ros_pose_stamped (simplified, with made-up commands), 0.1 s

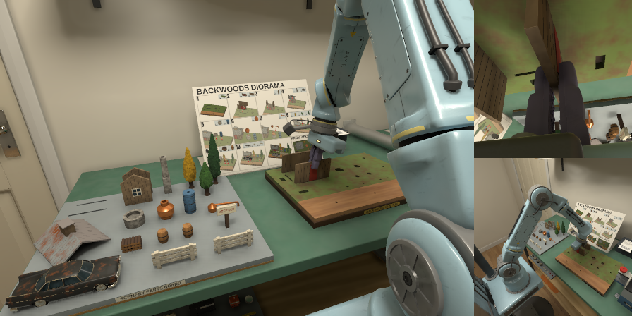R 512 -133 78, 0 21 -98, -100 -2 0, 5. Base. Camera -37 244 370, 88 -26 -39, -29 -96 -3
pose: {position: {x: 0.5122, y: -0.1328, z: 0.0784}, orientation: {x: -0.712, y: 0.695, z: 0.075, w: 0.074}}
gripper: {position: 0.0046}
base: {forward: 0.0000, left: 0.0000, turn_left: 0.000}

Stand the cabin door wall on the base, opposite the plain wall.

pose: {position: {x: 0.5121, y: -0.1329, z: 0.0754}, orientation: {x: -0.712, y: 0.695, z: 0.075, w: 0.074}}
gripper: {position: 0.0022}
